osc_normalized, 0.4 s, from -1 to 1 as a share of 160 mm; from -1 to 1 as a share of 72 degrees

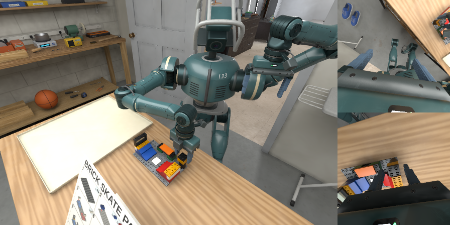R 451 -55 75, 0 0 -100, 50 87 0, 53. L 295 192 321, 0 0 -100, 0 -100 0, 110. Base. Camera 891 0 626, -77 -20 -60, -25 97 0

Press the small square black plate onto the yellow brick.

[-0.100, -0.177, 0.326, 0.000, 0.000, 0.000, -0.10, 0.000, 0.000, 0.000, 0.000, 0.000, 0.000, -1.00, 0.000, 0.000, 0.000]
